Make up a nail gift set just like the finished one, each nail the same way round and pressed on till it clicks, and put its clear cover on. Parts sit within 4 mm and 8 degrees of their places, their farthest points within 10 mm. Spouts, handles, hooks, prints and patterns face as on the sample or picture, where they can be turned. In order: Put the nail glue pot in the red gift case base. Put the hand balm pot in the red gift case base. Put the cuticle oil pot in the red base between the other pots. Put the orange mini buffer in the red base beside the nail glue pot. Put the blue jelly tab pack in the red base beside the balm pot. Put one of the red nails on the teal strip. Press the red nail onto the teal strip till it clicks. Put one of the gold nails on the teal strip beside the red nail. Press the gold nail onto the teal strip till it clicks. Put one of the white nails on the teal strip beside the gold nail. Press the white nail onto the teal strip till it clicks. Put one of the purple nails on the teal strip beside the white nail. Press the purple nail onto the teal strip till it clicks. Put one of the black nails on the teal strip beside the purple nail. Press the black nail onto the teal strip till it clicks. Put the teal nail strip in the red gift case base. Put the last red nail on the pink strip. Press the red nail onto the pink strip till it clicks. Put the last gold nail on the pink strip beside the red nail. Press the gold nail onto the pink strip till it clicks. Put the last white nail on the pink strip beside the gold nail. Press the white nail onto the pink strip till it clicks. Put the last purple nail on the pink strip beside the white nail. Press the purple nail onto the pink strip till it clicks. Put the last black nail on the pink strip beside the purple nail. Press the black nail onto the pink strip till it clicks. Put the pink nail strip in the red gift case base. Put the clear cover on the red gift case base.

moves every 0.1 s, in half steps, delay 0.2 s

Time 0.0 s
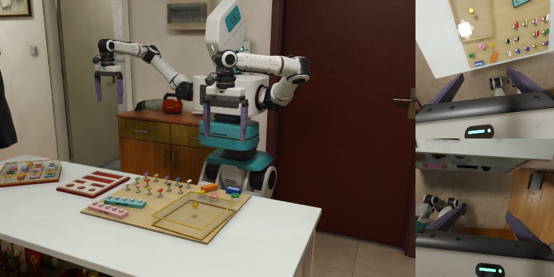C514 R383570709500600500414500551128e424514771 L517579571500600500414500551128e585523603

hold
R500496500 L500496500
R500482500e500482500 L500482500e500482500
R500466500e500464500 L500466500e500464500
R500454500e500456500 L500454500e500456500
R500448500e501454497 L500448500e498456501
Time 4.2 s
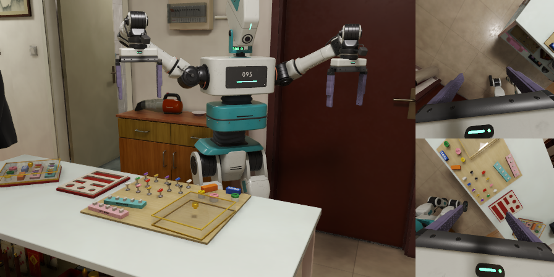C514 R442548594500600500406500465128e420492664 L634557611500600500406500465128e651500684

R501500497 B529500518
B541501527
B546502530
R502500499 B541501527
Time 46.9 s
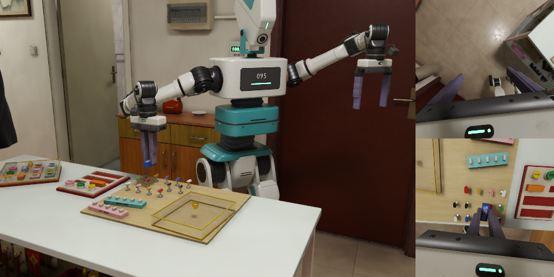C514 R443606582501600499422501562020e423566650 L654557601500600500410500455128e663501675

R370510522502576503500e505510529
R370512522501578502500e503506519
R372516521501578502500e501502511
R372520521500576504500e498496501
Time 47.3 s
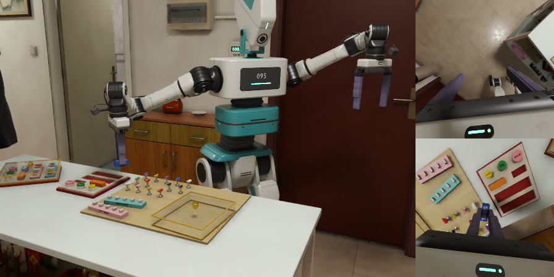C514 R416608587502600500468501595020e424569656 L654557601500600500410500455128e663500675

R374524520500574504500e496492493
R381532520502570503500
R395548517502562503500
R424556512500544504500
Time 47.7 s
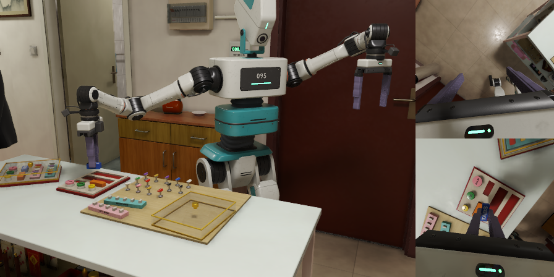C514 R387614592502600500528499596020e423567654 L654557601500600500410500455128e663500675

R463550507500522504500
R488534502
R497516502
hold
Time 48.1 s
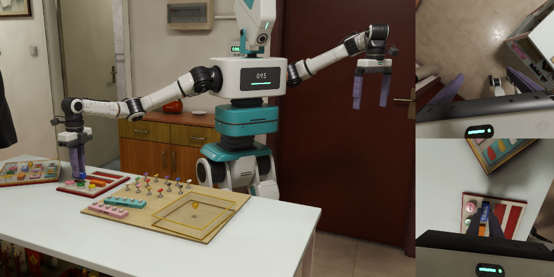C514 R380623593501600500542499591020e424569652 L654557601500600500410500455128e663500675

hold
R497504499
R497508499
R499512498
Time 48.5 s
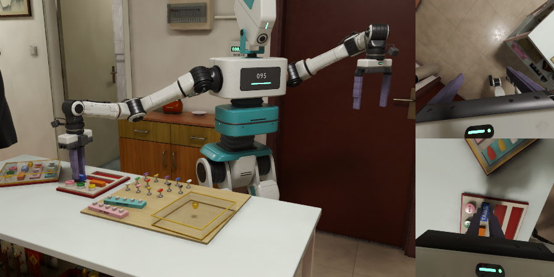C514 R380624593500600500542500591020e424569652 L654557601500600500410500455128e663500675

R500512500
R500510500
R500510500
hold
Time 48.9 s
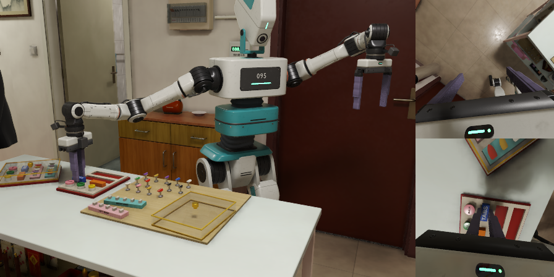C514 R380627593500600500542500591020e424570652 L654557601500600500410500455128e663500675

hold
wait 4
R501500502
hold
hold
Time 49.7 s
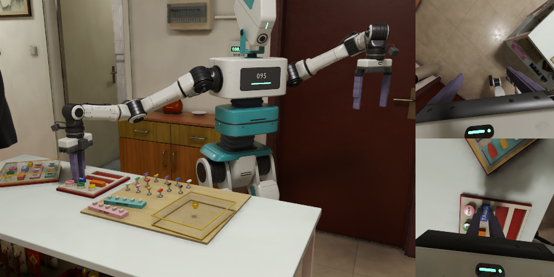C514 R380627593500600500542500591020e425570652 L654557601500600500410500455128e663500675

hold
R500500500500500500508
hold
hold
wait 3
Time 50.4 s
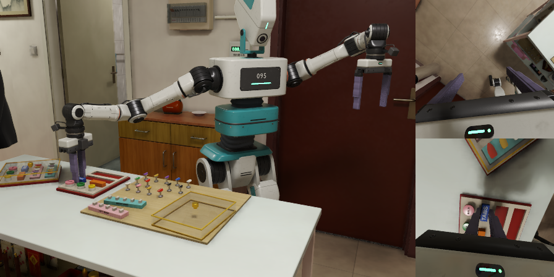C514 R380627593500600500542500591028e425570652 L654557601500600500410500455128e663500675

R500490500
R500474500
R507448496
R518420492e488476500
R547420481500500500512
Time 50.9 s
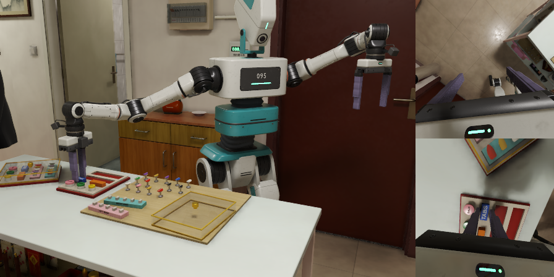C514 R380623593500600500542500591028e424569652 L654557601500600500410500455128e663500675

R585446467
R608470456500498500500e501498497
R618486453e497492495
R621494454e493482488
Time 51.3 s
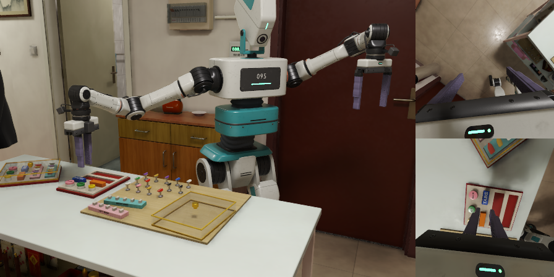C514 R394609587499600500542501591035e423567652 L654557601500600500410500455128e663500674

R622498453e494482476
R622504453501498497500
R621508451
R620512449
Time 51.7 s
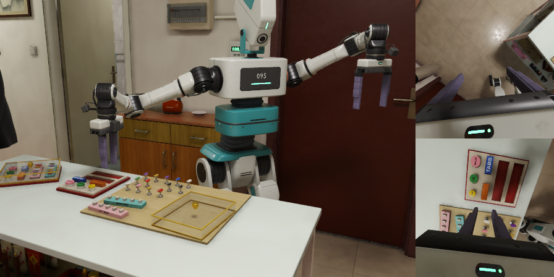C514 R420608577498600500541500591040e422564647 L654557601500600500410500455128e663500674

R620520452498498497500
R616530454e502464442
R606540457
R582544466
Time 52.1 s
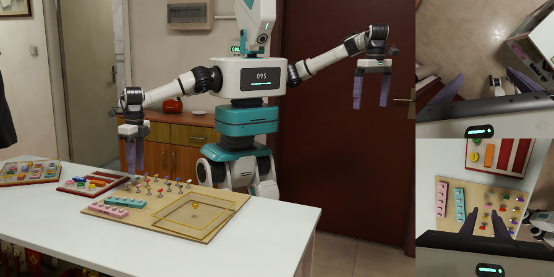C514 R449612566499600500539500592040e423559634 L654557601500600500410500455128e663500674

R546540479
R520530491
R507514496
hold
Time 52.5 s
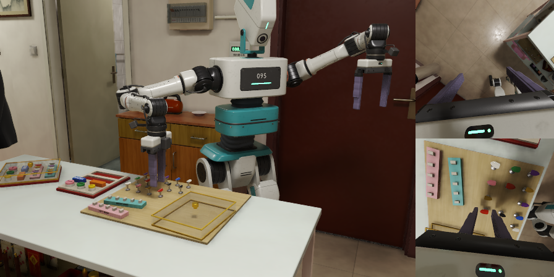C514 R460620561499600501539500592040e423552626 L654557601500600500410500455128e663500674

hold
hold
hold
hold
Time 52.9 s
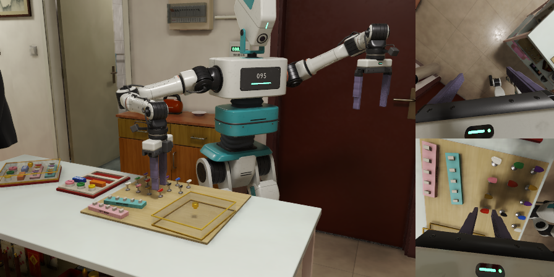C514 R461621561500600500540500592040e423552626 L654557601500600500410500455128e663500675

R501500497
hold
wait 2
R500508500500498500500
R500516500500496500500
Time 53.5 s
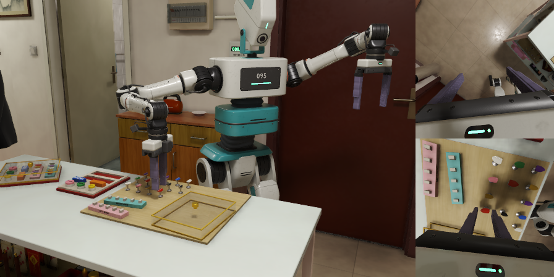C514 R461620560500600500540500592040e424552626 L654557601500600500410500455128e663500675

R498518501
R500516500
R500510500
hold
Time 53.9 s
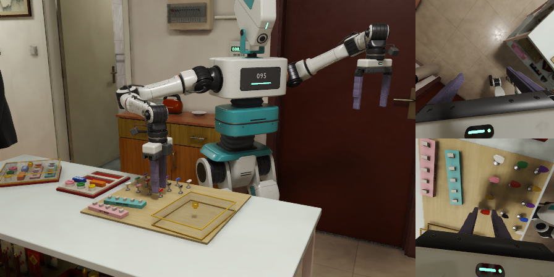C514 R461624560500600500538500593040e424552626 L654557601500600500410500455128e663500675

hold
R500500500500500500484
hold
hold
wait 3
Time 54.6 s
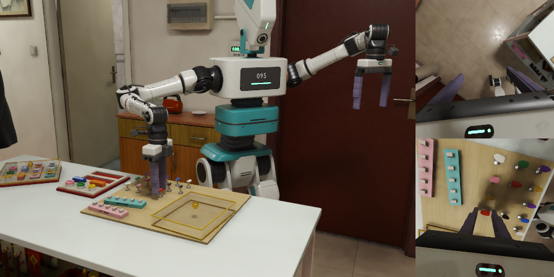C514 R461624560500600500538500593027e424552626 L654557601500600500410500455128e663500675

R500498500
R500486500500500500496
R496472493500498500500
R477470467500494500500
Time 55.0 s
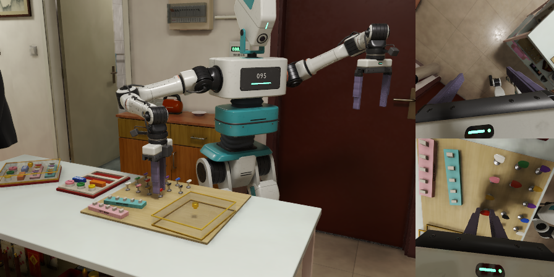C514 R461623560500600500538500593027e424552626 L654557601500600500410500455128e663500675

R456476437500490500500
R447494422502488499500
R448508423500490500500
R460514444497494502500
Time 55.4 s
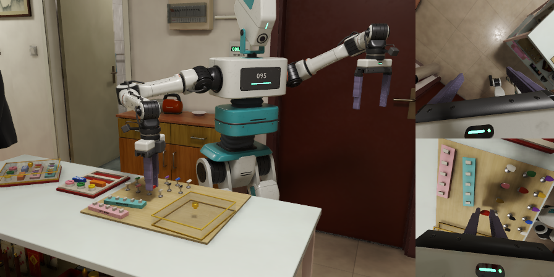C514 R453619549501600501532499595027e426543618 L653557601500600500410500455128e663500675

R479520470497496502500
R492516490
R498506497
hold
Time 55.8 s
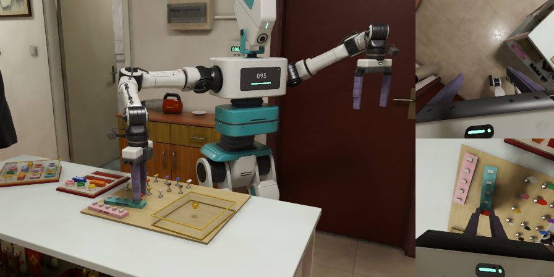C514 R447622541500600500528500596027e429533611 L654557601500600500410500455128e663500675

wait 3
R501500502
R502502503
hold
hold
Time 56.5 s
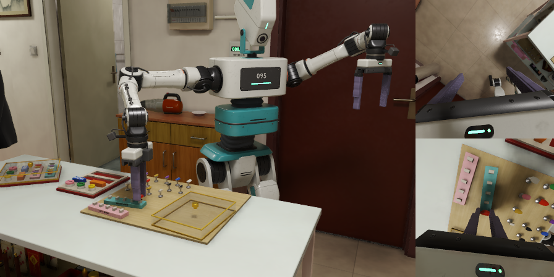C514 R447622541500600500528500596027e429533611 L654557601500600500410500455128e663500675

hold
R498506501500500500509
R498512501
R500514500
R500510500
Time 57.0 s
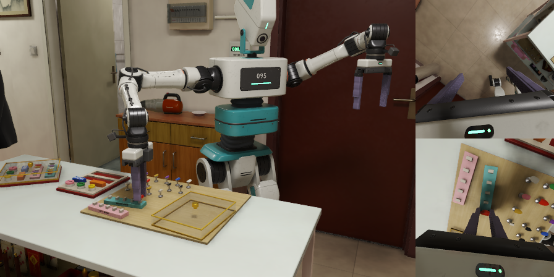C514 R447623541500600500529500596027e429533611 L654557601500600500410500455128e663500675

R499508498500500500509
R499508498
R500508500500500500509
R500506500500500500510
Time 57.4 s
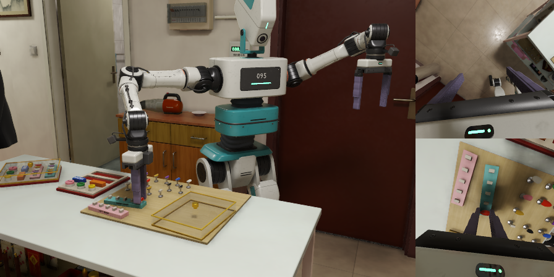C514 R447625541500600500529500596028e430532610 L654557601500600500410500455128e663500675

R500506500500500500507
R500500500
R500494500
R500488500
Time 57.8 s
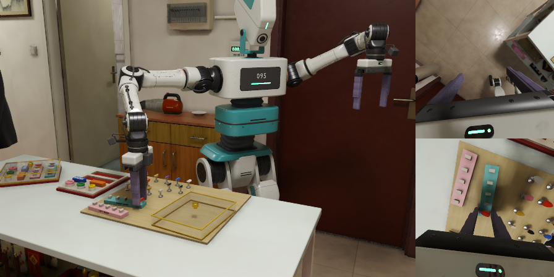C514 R447626541500600500529500596038e430532610 L654557601500600500410500455128e663500675

R500484500
R500484500
R500490500
hold
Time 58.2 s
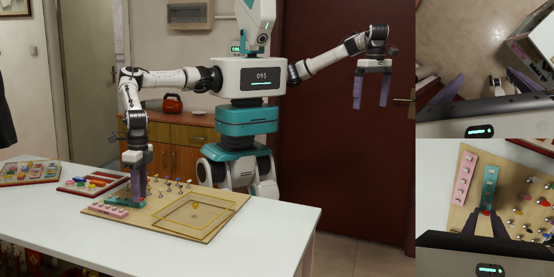C514 R447623541500600500528500596035e429533611 L654557601500600500410500455128e663500675

hold
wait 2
R500502500500526500500
R501506502500548500500
R501510502500536500500
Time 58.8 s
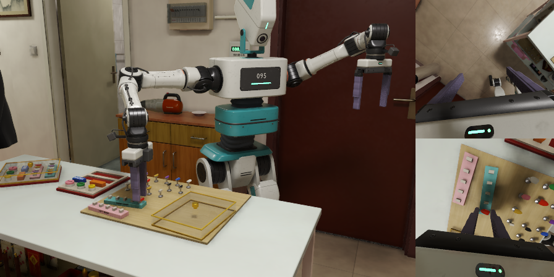C514 R447622541500600500531500595035e429533611 L654557601500600500410500455128e663500675

R500512500500514500489
hold
hold
R500500500
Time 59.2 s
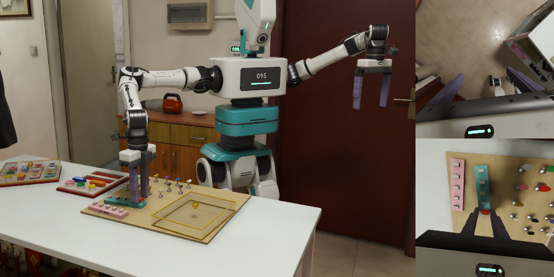C514 R447624541500600500551500586034e430532610 L654557601500600500410500455128e663500675

R500498500
R500490500
R500480500500496500500
R501478502500480500500
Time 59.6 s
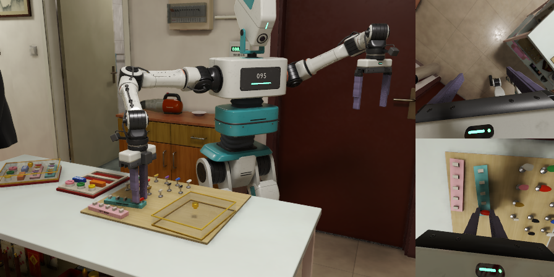C514 R447624541500600500551500586027e430533611 L654557601500600500410500455128e663500675

R502484499500464500500
R502498499500468500500
R500510500502480499500
hold
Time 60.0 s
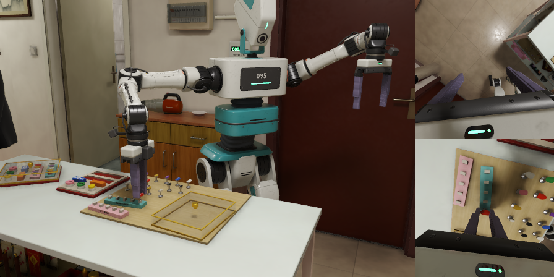C514 R447620541500600499533501594027e429534612 L654557601500600500410500455128e663500675

R500504500500498500500
hold
hold
R498506501500500500509
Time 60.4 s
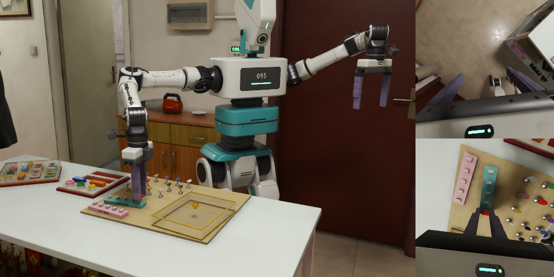C514 R447622541500600500529500596027e429533611 L654557601500600500410500455128e663500675

R497514499
R499516498
R500512500
R500510500
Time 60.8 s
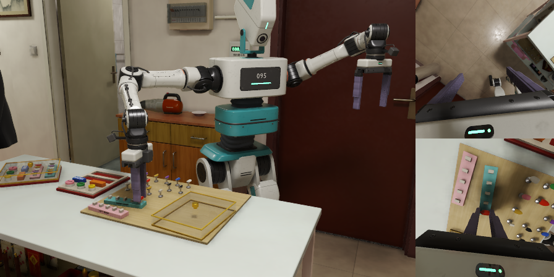C514 R447625541500600500529500596028e430532610 L654557601500600500410500455128e663500675

R500510500500500500509
hold
R500508500500500500510
R500504500500500500507
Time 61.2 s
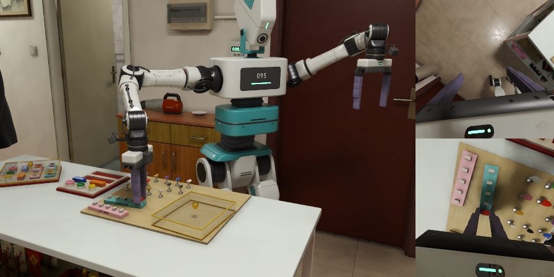C514 R447625541500600500529500596028e430531610 L654557601500600500410500455128e663500675

R500498500
R500492500
R500488500
R500484500
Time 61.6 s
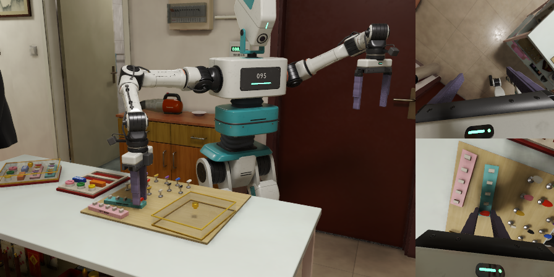C514 R447625541500600500529500596035e430532610 L654557601500600500410500455128e663500675

R500484500
R500490500
hold
hold
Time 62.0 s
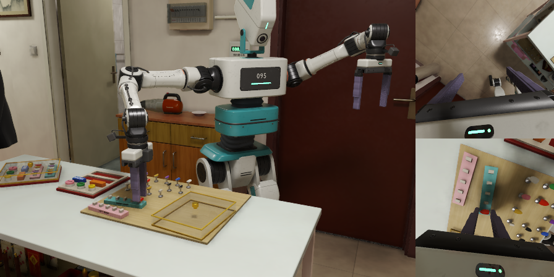C514 R447622541500600500529500596035e429533611 L654557601500600500410500455128e663500675

R500500500500500500465
hold
hold
hold
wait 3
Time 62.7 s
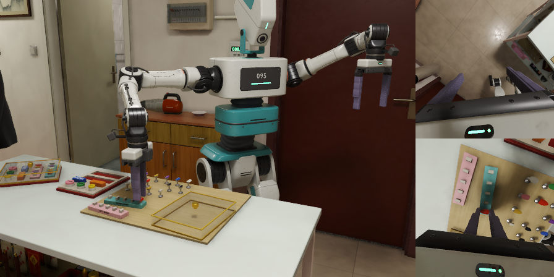C514 R447622541500600500529500596005e429533611 L654557601500600500410500455128e663500675

R500504500
R500508500
R500508500
R500508500
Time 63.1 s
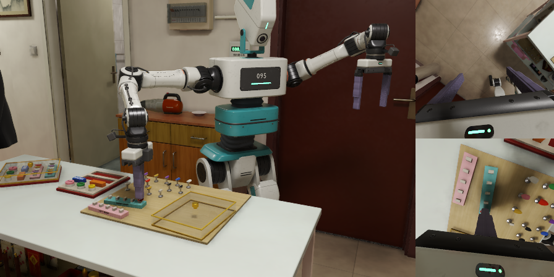C514 R447623541500600500529500596000e430532611 L654557601500600500410500455128e663500675

hold
hold
R500514500
R500522500
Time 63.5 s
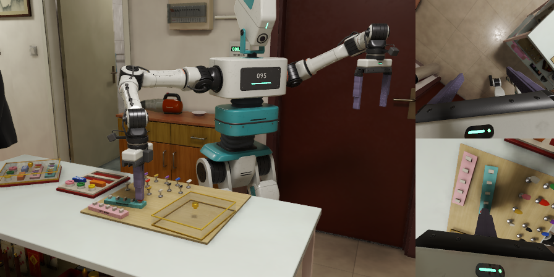C514 R447623541500600500529500596000e430532610 L654557601500600500410500455128e663500675

R500530500e503504496
R498538501e503506496
R498540501e503504496
R498538501e503502496
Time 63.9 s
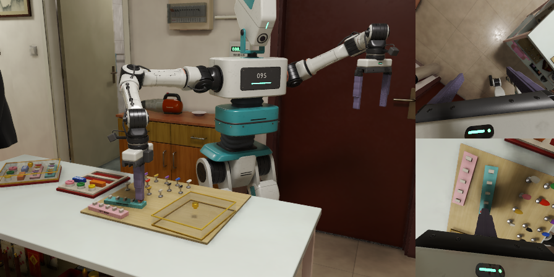C514 R447623541499600499529501596000e431532610 L654557602500600499410500455128e663500674

R498528501e499504503
R498518501
R498512501
R500508500
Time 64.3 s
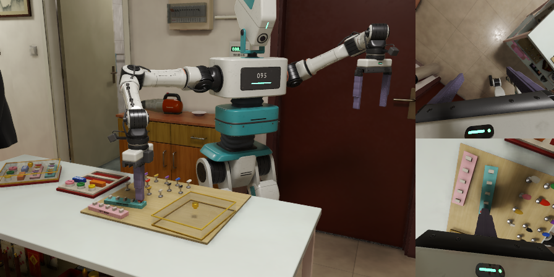C514 R447624541499600500529500596000e430532610 L654557601500600500410500455128e663501675

R500506500
hold
hold
R499492503
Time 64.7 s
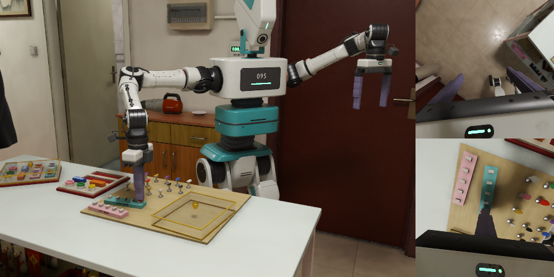C514 R447623541500600500529500596000e430533610 L654557601500600500410500455128e663501675

R501478511500502500538
R509470541499508498500e468572554
R513472573500516500500e468608577
R508486592500524500500e479612585
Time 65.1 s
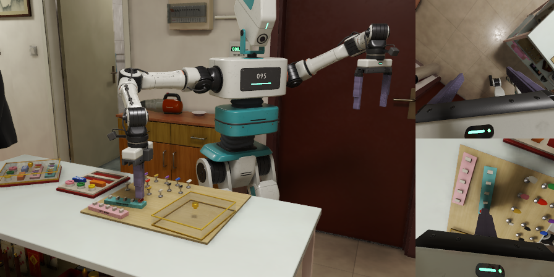C514 R448620543500600500530500595000e426541616 L654557601500600500410500455128e663500674

R512500596500526500500e489592584
R507514578501520502500
R504518548503512501500
R503516521
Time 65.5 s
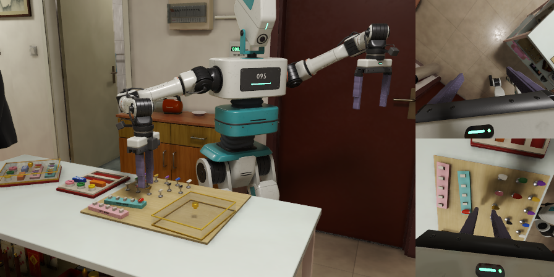C514 R450618562500600499546501589038e423561634 L654557601500600500410500455128e663501674

hold
R501502502
hold
hold
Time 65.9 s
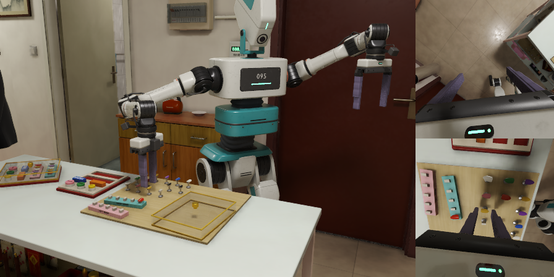C514 R451620567500600500549500587038e423562636 L654557601500600500410500455128e663501674

R500506500
R500514500
R500518500
R502516499500498500484
R500510500
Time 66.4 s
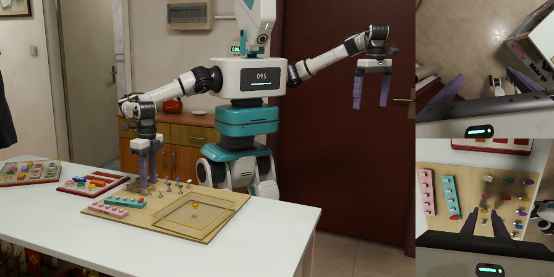C514 R451622567500600500549500587038e423562636 L654557601500600500410500455128e663501675

hold
hold
R500498500
R500486500
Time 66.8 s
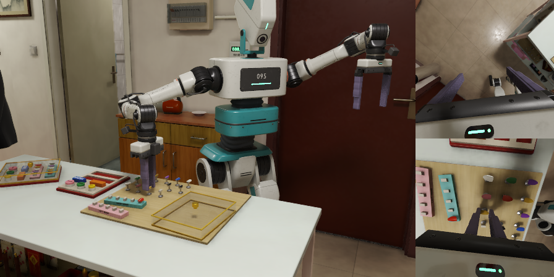C514 R451624567500600500548500588024e423563636 L654557601500600500410500455128e663501675

R502472499500498500497
R498470492500472500500
R494476485500438500500
R491484480500416500500e496474484
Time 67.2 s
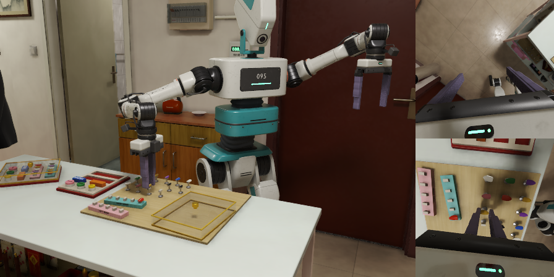C514 R451620566500600500545500589024e423562635 L654557601500600500410500455128e663501675

R489490476500406500500e497470481
R489494476500402500500e498472480
R490496478500402500500
R489498476498402501500
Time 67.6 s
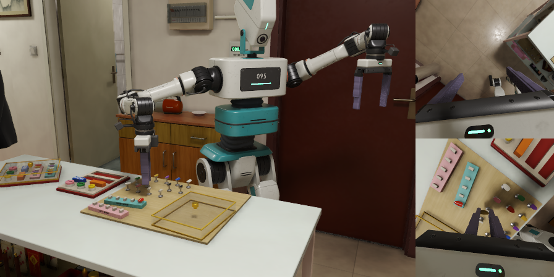C514 R448617561500600500473500596024e423556631 L654557601500600500410500455128e663500675

R491498475498402501500
R489500476500402500500
R489500476500402500500
R489502476500402500500e503476480
